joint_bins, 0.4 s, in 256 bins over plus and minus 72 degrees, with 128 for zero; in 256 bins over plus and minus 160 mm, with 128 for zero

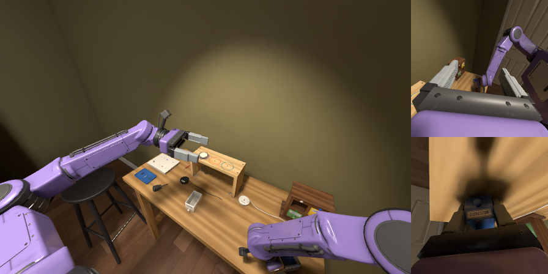R joints 119 -11 31 102 -63 -60 168, 458 -100 843, 26 -41 -87, 84 55 0, 59. L joints 162 85 32 110 14 -69 126, 456 227 1267, 17 -98 -12, -98 -17 0, 94. Torso joints 778. Base. Camera 131 41 1520, 78 40 -49, 45 -89 0

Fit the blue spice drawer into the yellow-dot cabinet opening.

135 134 129 133 127 128 121 132 128 128 128 128 128 128 128 255 128 128 128 128
